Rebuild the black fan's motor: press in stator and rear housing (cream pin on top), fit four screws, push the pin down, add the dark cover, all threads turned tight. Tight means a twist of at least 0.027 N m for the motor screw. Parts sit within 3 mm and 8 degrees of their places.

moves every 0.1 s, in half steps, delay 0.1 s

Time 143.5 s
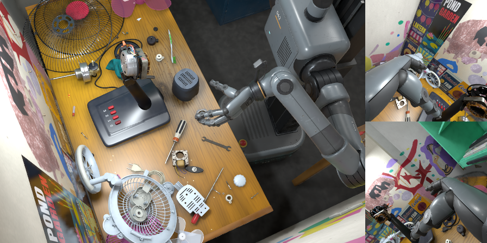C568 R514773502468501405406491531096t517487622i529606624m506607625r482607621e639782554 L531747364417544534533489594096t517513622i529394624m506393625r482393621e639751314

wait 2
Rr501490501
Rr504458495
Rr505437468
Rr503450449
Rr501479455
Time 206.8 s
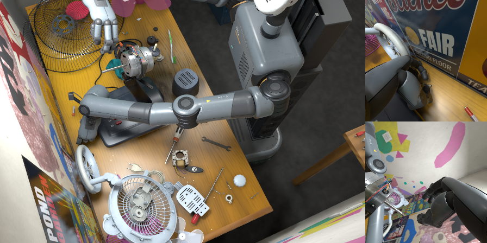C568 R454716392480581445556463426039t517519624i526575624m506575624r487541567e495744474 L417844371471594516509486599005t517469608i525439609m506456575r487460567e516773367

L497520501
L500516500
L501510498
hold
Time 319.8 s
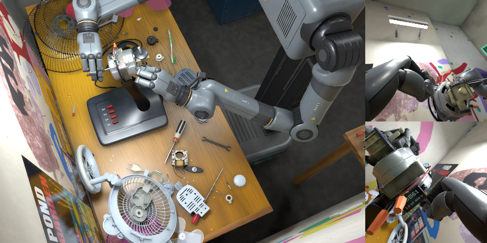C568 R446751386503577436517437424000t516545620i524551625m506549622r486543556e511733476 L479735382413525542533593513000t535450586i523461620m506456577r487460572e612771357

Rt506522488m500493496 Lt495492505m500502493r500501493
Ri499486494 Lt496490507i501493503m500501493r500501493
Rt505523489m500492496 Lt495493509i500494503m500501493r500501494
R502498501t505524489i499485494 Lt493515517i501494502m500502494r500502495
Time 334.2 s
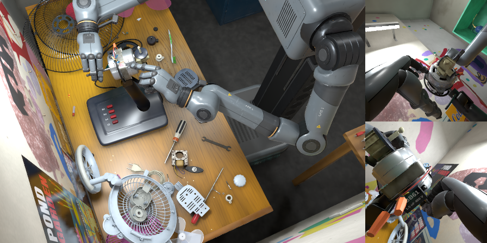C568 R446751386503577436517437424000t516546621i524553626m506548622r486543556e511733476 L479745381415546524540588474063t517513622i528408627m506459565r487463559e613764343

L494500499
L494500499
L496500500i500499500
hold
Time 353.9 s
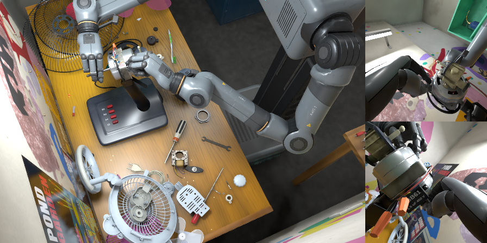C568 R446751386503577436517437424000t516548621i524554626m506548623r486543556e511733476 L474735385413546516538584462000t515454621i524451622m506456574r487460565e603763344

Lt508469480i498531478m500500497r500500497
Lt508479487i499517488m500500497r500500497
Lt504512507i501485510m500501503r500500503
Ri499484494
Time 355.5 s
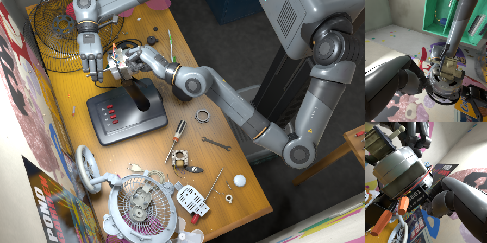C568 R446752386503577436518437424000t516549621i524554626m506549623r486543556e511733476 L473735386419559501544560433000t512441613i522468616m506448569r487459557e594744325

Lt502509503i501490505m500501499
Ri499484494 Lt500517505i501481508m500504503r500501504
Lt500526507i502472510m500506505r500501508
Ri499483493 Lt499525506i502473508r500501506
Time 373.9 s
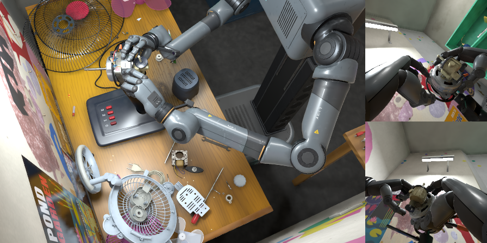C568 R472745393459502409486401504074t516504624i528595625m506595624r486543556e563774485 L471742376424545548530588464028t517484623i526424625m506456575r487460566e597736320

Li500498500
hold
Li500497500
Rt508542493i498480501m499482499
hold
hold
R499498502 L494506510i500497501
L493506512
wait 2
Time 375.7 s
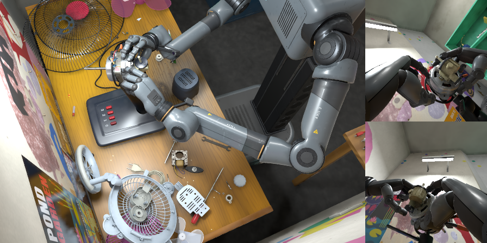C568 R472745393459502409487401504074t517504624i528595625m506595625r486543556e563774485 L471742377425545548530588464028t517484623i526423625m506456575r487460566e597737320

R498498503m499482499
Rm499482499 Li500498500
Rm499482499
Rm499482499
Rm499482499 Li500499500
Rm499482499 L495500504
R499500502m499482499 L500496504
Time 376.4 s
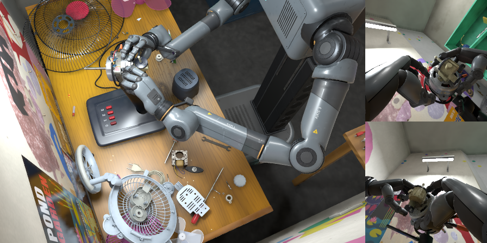C568 R472745393459502409487401504074t517504624i528595625m506594625r486543556e563774486 L471742378425545548530588464028t517484623i526423625m506456575r487460566e597737320

R498502503m499482499 L502492504
Rm499482499 L503490499
Rm499482499 L504492493
R498502499m499482499 L505494489i500501500
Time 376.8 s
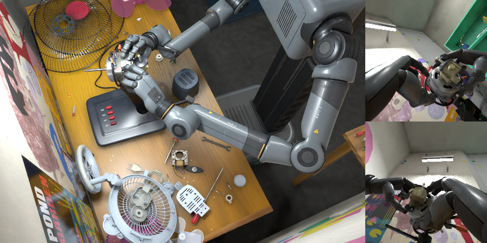C568 R472745393459502409487401504074t518504624i528595625m506595625r486543556e563774486 L472740377425546547531588464029t517484623i526422625m506456575r487460566e597736319

Rm499482499 L503500488
Rm499482499 L502502489
Rm499482499 Li500501500
Rm499482499
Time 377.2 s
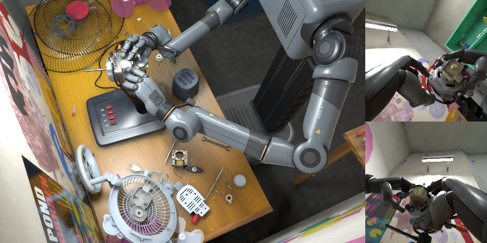C568 R472745393459502409487401504074t518504624i528595625m506595625r486543556e563774486 L472740375425546547531588464028t517484623i526423625m506456575r487460566e598735318

Rm499482499
Rm499482499
Rm499482499
Rm499482499
Rm499482499 L498502499
Rt506541493m499482499 L497502498
Rm499482499
Rm499481499
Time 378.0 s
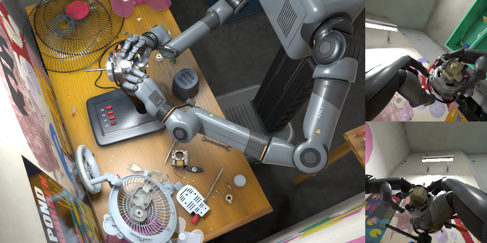C568 R472745393459502409487401504074t518505624i528596625m506595625r486543556e563774486 L472740375425546547531588464028t517484623i526423625m506456575r487460566e598735318

Rm499481499
Rm499482499
Rt507557483i498471499m499473496
Rt508561480i498468499m499470495
R499500497502500497500t509564475i497463496m499465493
R499500497504498498500m499465493
R498500499505498499500i497463496m499465493
R498500499508498498500i497463496m499466493
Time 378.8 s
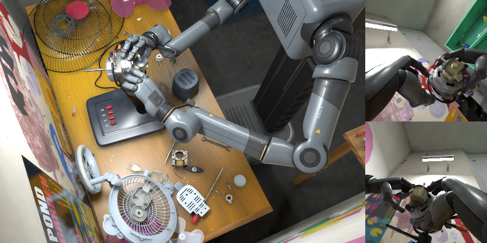C568 R472745393460503408487401502073t517505623i528595625m506595624r486543556e563774487 L472740375425546547531588464028t517484623i526423625m506456575r487460566e598735318

R499500497508498498500m499466493
R499500497508500498500
R498500496508500498500
hold
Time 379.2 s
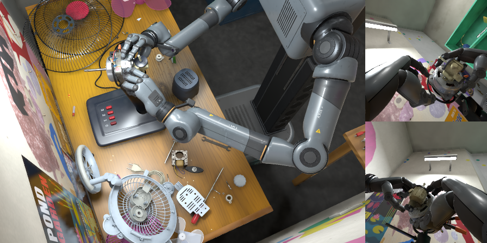C568 R472745394460507409487401498073t519505624i528595624m506594624r486543556e562773489 L472740375425546547531588464028t517484623i526423625m506456575r487460566e598735318

hold
R499502497500498496500t506564476m499467494 L498494503497502498500t500497500i500503500
R499502497498500496500 L497488505490504497500t500492500i499508500
R498502496497500498500 L497486505489504495500t500488500i499512500
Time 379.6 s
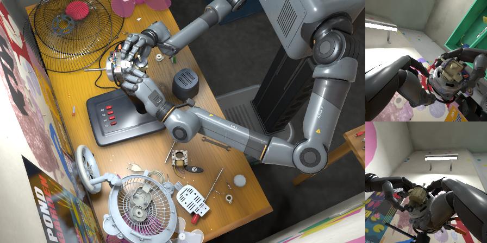C568 R472745394460507408486401499073t518505624i528595624m506594624r486543556e562774488 L472740376426548547531587462026t517483623i526425625m506456575r487460566e597732317

R498502496497500498500 L497486505489504495500t500489500i499512500
R499502497494500499500 L498486508489506495500t500492500i499506500
R498504496494502499500 L496486507489506495500t500498500i500504500
R498502496496502500500 L497486505490504497500t500498500
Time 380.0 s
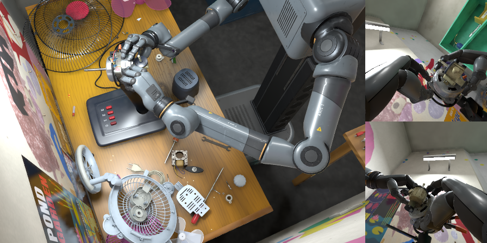C568 R472745393460504408485401502073t517505624i528595624m506594624r486543556e563774487 L472737377429554545532582453007t517470623i525437625m506456575r487460566e594724315

R497502498 L497486505490504497500t500497499i499506498
L492494509t501487496i499514495m500500498r500500498
L490500513t500499500i500501500m500501500r500500501
L492504509t501494498i500505498m500500499r500500499
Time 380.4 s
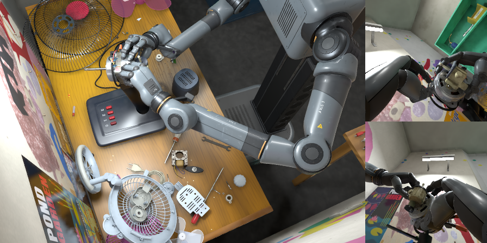C568 R472745393459503409486401503072t517506623i528595624m506594624r486543556e563774486 L471735379431558544533579448000t517463621i524447622m506456574r487460566e592720314

Lt500506502i501492502m500500501r500500501
Li501493502m500500501
Lt499505502
hold
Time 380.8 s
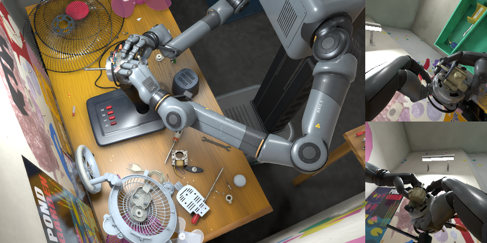C568 R472745393459503409486401503072t517506623i528595624m506594624r486543556e564774486 L470735380431558544533579448003t517468623i525440624m506456575r487460566e591721315

L497504501
L493506503
L492504505
L492502505
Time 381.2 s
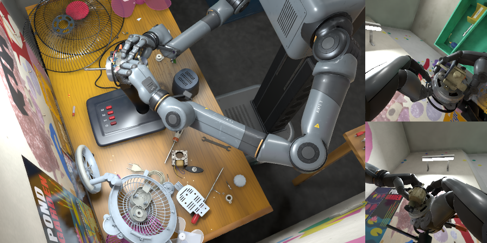C568 R472745393459503409486401503072t517506623i528595624m506594624r486543556e564774486 L469736381431557544533579448005t517469624i525439625m506456575r487460567e591721315

L492500505
R498502496 L492500505
R499502495498498499500 L492500505
L494500506
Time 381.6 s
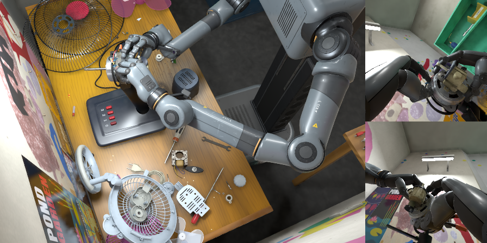C568 R472745393459503409485401503072t516506624i528595624m506594624r486543556e564774486 L469735381431558544533579448007t516471624i525439625m506456575r487460567e590721315

R499500495 Lt501497499
Lt502496499
L495502504
Lt503495499
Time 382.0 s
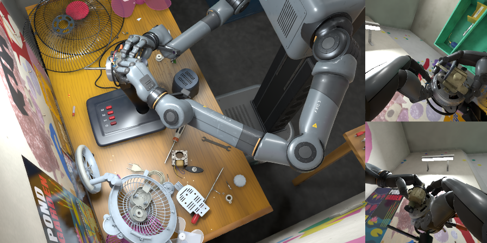C568 R472745393459503409485401504072t516506624i528595624m506594624r486543556e564774486 L468735382431558544533579448008t515471624i525439625m506456575r487460567e589721316

R498502496 L497502505500502500500t503494499
hold
L496500507t504494499
R498500496500500500500 L496498507t504493499
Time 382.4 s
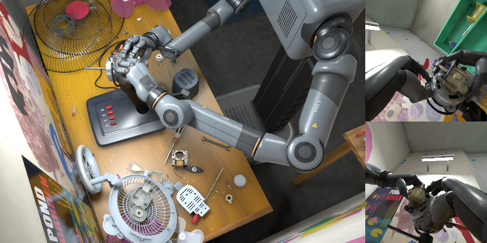C568 R472745393459503409485401504072t516506623i528595624m506594624r486543556e564774486 L468735381431558544533578447007t515471624i525439625m506456575r487460567e589721315

hold
R497500498 L496496507t504492499
Lt504491499
hold
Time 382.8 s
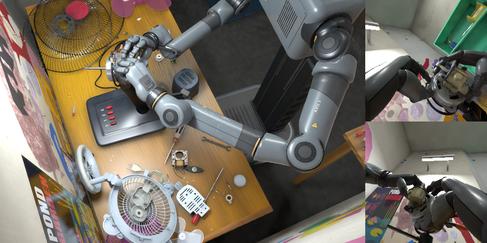C568 R472745393459503409485401504072t516506623i528595624m506594624r486543556e564774486 L468735381431558544533578447008t516472624i525439625m506456575r487460567e589720315

Rt510563476m499466493 Lt504490498
Lt504489498
Lt504489497
R498498496 L497496510t504488497
hold
R497498498 L497494512t504488497
R498498496
L497494510t504487497
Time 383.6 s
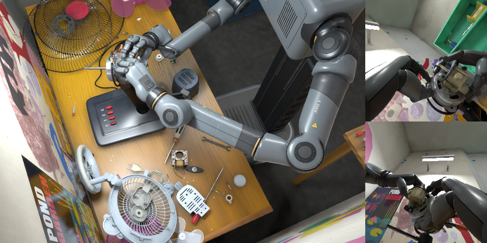C568 R472745393459503409486401503072t517506624i528595624m506594624r486543556e564774486 L468735381431558543533578447007t517471624i525439625m506456575r487460567e589720315

L497494510t504487496
hold
L498494511t504486496
hold
L499494509
L500494507t504485496
L500492507
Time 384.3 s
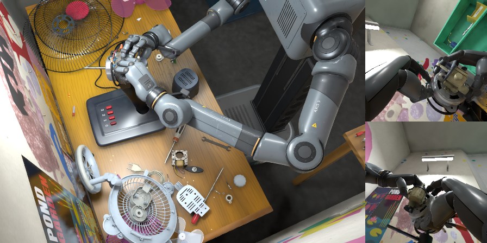C568 R472745393459503409486401503072t517506623i528595624m506594624r486543556e564774486 L468735381431558543533578447006t517470624i525439625m506456575r487460567e589720315

L500490507
L499492506t503486496
R498498499m499467493 Lt502489497
Lt501490497
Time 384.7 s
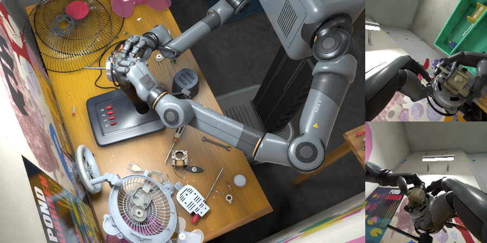C568 R472745393459503409486401503072t517506623i528595624m506594624r486543556e564774486 L468734381431558544533578447001t519465623i525439625m506456575r487460567e589720315

Lt501491498
Lt500492498
hold
L496494507t500493498
Lt500493498
L496494507t500493498
L496494507t500493498
Lt499494498
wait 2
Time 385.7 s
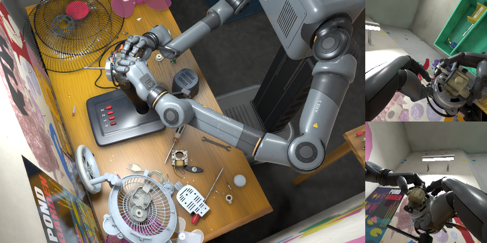C568 R472745393459503409486401503072t517505624i528594624m506593624r486543556e563774486 L469734382432558544533578447004t517468623i525439625m506456575r487460567e589720315

L495496504
R499500502 L498498499
L501500494t499493498
R498502503t510564475i498465496m499468493 L505500491
L507500488
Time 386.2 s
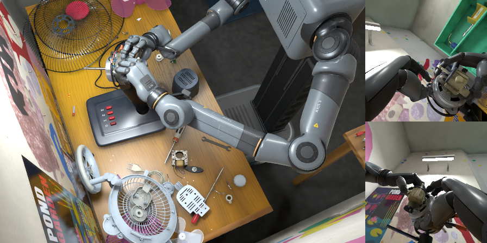C568 R472745393459503409486401503072t517506624i528595624m506593624r486543556e563774486 L469734380431558544533579448000t516463622i525439625m506456575r487460567e590719315

L508504486t500501501
L508506484t500506502
Ri497464497m499468494 L504508486
L501506491t500504501
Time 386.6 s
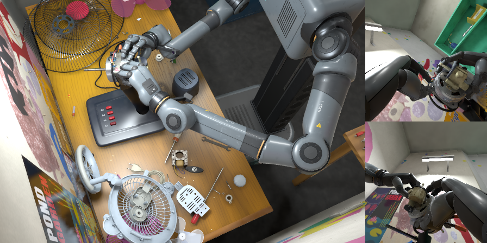C568 R472745393459503409486401503072t518506624i528595624m506593624r486543556e563774486 L471735378431558544532579448003t516466623i525439625m506456575r487460567e592719314

L499504497
hold
hold
R498500499
L501500498t500503500i500498500
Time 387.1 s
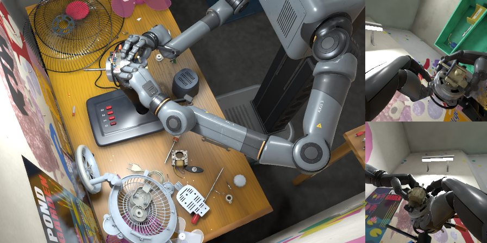C568 R472745393459502409486401503072t518506624i528595624m506593624r486543556e563774486 L471735377431558544532579447004t516468624i525439625m506456575r487460567e592719314

L502504497506498501500t501508500i501493500
L505508496511496505500t500513500i501488500
Rt508563476i498464497m499468494 L505512499513496506500t500513500i501487500
L507510497511498505500
